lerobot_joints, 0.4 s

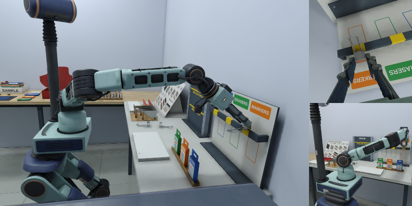R joints 75 67 89 72 -66 43 -3, 717 -356 263, 80 0 -60, 0 100 0, 31. Torso joints 271. Base. Camera 233 -978 505, 20 94 -26, 98 -20 5
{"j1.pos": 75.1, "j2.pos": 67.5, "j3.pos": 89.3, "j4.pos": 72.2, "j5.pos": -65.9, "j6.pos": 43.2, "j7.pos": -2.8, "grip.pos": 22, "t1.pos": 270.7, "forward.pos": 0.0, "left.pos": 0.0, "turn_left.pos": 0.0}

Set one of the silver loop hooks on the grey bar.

{"j1.pos": 74.3, "j2.pos": 67.7, "j3.pos": 88.7, "j4.pos": 71.4, "j5.pos": -65.9, "j6.pos": 43.4, "j7.pos": -3.0, "grip.pos": 1, "t1.pos": 270.8, "forward.pos": 0.0, "left.pos": 0.1, "turn_left.pos": 0.0}
